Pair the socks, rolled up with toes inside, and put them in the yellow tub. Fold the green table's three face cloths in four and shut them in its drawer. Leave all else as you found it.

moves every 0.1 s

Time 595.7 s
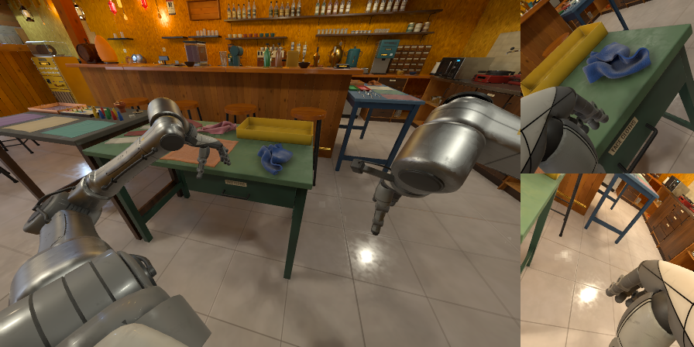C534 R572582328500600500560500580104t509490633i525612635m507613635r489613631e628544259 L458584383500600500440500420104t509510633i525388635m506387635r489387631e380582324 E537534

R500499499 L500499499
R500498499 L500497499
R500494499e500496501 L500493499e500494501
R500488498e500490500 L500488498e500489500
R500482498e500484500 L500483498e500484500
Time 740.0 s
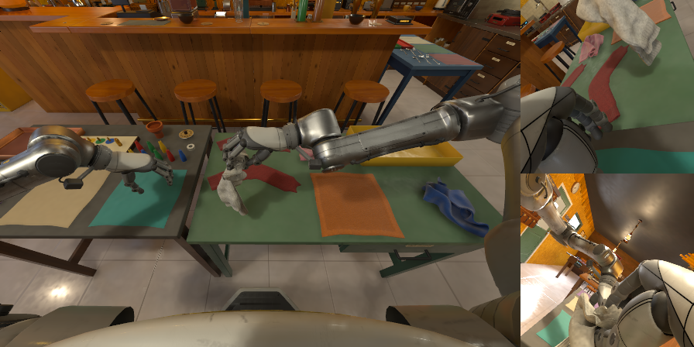C550 R483586329437578494423437492006t517543633i525563635m506566635r489561631e616539318 L414615334500600500413500450069t512492634i525406635m507407635r489406631e346565249 E500550

R510516498500500495500t500503499
R513519499500500495500t500503499
R513519499501500495500t500503499
R513518499501500495500t500503499
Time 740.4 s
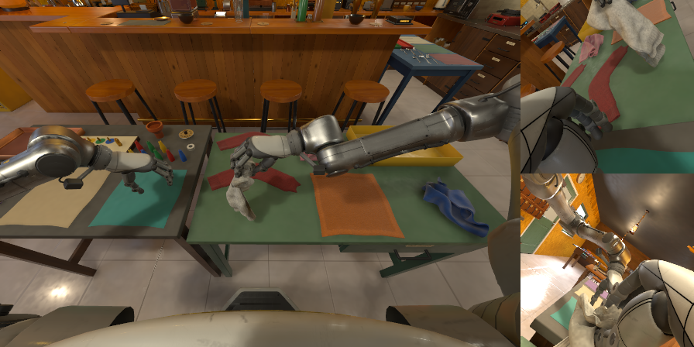C550 R488594329443582495419443492006t517543633i525563635m506566635r489561631e617537317 L414615334500600500413500450069t512492634i525406635m507407635r489406631e346565249 E500550

R513516499500500496500t500503499
R514515499500500496500t500503499
R515514499500500496500t500503499
R516514499501500496500t500503499
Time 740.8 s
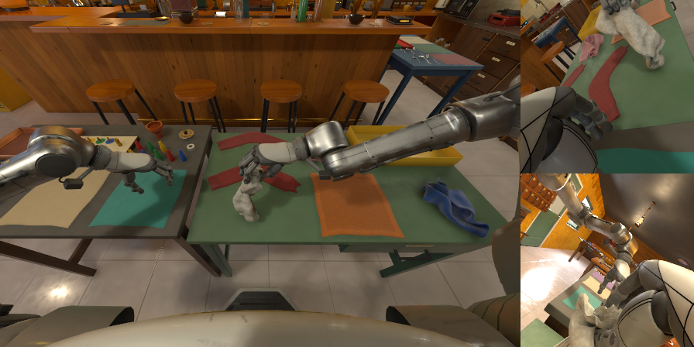C550 R494601329447585495415447492006t517542633i525563634m506566635r489561631e618535316 L414615334500600500413500450069t512492634i525406635m507407635r489406631e346565249 E500550

R516514499501500496500
R515514498500499496500
R515514499500499496500e497488500
R515514499501500496500e499491499
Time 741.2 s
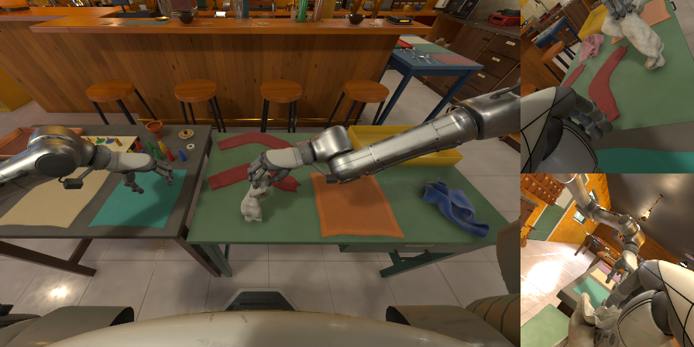C550 R500607329452588495413452491006t517542633i525563634m506566635r489561631e618531315 L414615334500600500413500450069t512492634i525406635m507407635r489406631e346565249 E500550

R516514499501500496500e501494498
R516514498500500496500t500504499e500495499
R515514499500500497500t500504499e498496500
R513515499500500497500t500504499e498497501
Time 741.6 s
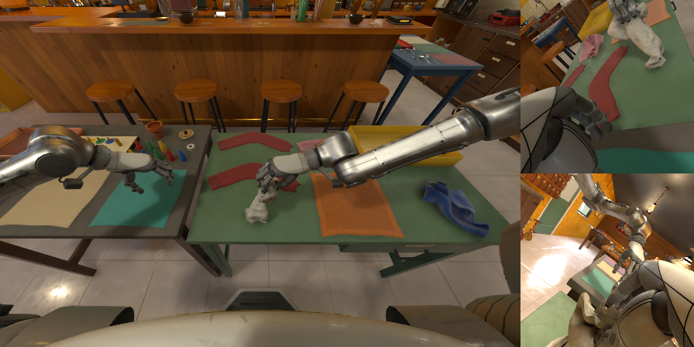C550 R506613329456590496411456491005t517543633i525563634m506566635r489561631e619530314 L414615334500600500413500450069t512492634i525406635m507407635r489406631e346565249 E500550

R513516499500500496500t500503499e499500501
R513516499501500496500t500504499e499501501
R513516499501500496500t500504499e499501501
R513516499501500496500t500504499e499502501
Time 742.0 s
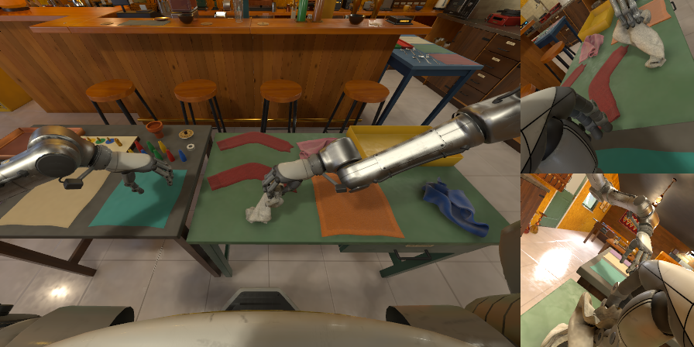C550 R511620329461592496408461491005t517543633i525563634m506566635r489561631e619530314 L414615334500600500413500450069t512492634i525406635m507407635r489406631e346565249 E500550

R512516499500500496500t500504499m500498499r500499500e500503501
R512517499500500496500t500504499e499502502
R512517499500500496500t500504499e499502502
R512516499501500496500t500504499
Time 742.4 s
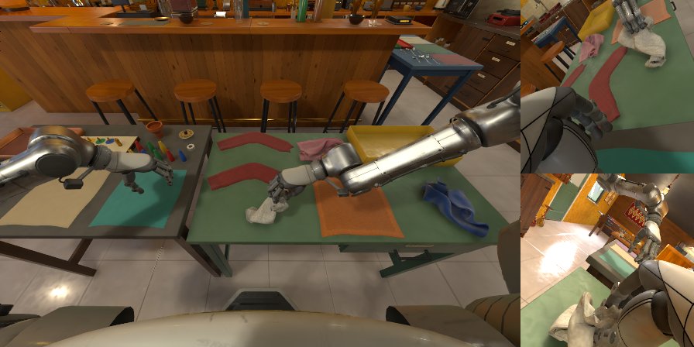C550 R516627329466594497406466491005t517543634i525563634m506565635r489560631e619532314 L414615334500600500413500450069t512492634i525406635m507407635r489406631e346565249 E500550

R512517499501500496500t500504499
R511517499500500497500t500504499
R511517499500500497500
R510516499501500497500
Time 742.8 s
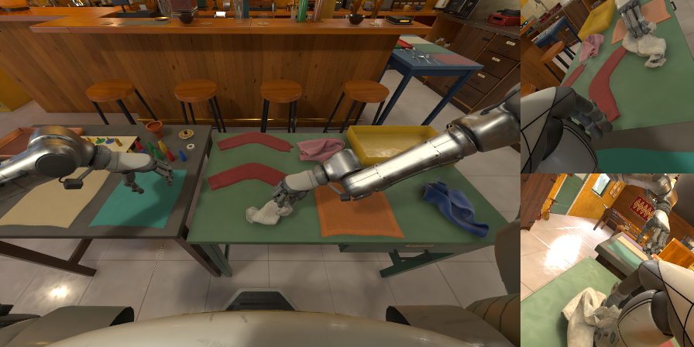C550 R521635329471596497405471490005t517543634i525563634m506565635r489560631e619535314 L414615334500600500413500450069t512492634i525406635m507407635r489406631e346565249 E500550

R509515499501500497500
R507512499500500497500
R505508499
R503504499
